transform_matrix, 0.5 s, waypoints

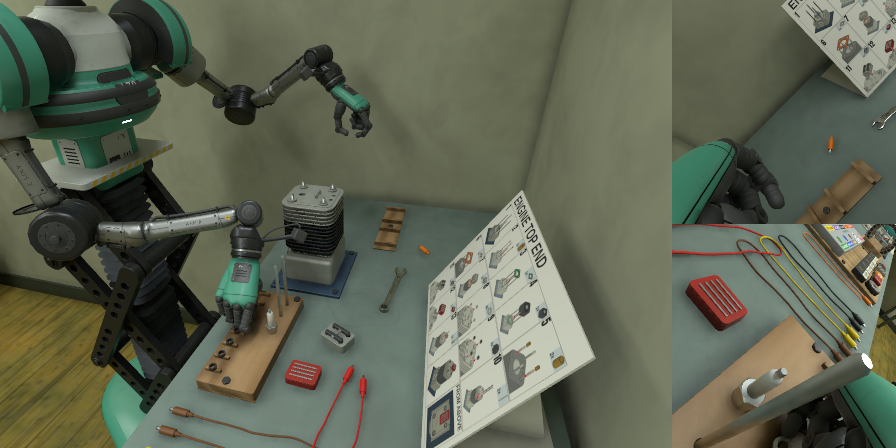R 412 -175 24, -7 -1 -100, 22 -98 0, 3, tips 18 33 106, 18 59 108, 7 44 69, -10 41 61, -21 40 55. L 502 304 273, 0 0 -100, -98 18 0, 10, tips 18 -29 106, 17 -64 108, 6 -43 74, -10 -40 66, -22 -39 59. Base. Camera 747 -676 582, -25 83 -49, 96 28 -1
right matrix: 0.974 0.216 -0.069 0.412 0.216 -0.976 -0.015 -0.175 -0.071 -0.001 -0.997 0.024; gripper: 0.003; thumb: 0.018 0.033 0.106; index: 0.018 0.059 0.108; middle: 0.007 0.044 0.069; ring: -0.010 0.041 0.061; little: -0.021 0.040 0.055
left matrix: -0.183 -0.983 -0.003 0.502 -0.983 0.183 -0.004 0.304 0.004 0.002 -1.000 0.273; gripper: 0.010; thumb: 0.018 -0.029 0.106; index: 0.017 -0.064 0.108; middle: 0.006 -0.043 0.074; ring: -0.010 -0.040 0.066; little: -0.022 -0.039 0.059
base: 0.000 0.000 0.000

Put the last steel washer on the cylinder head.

right matrix: 0.974 0.216 -0.069 0.415 0.216 -0.976 -0.015 -0.175 -0.071 0.000 -0.998 0.028; gripper: 0.001; thumb: 0.018 0.033 0.105; index: 0.018 0.056 0.107
left middle: 0.006 -0.044 0.074; little: -0.021 -0.039 0.059
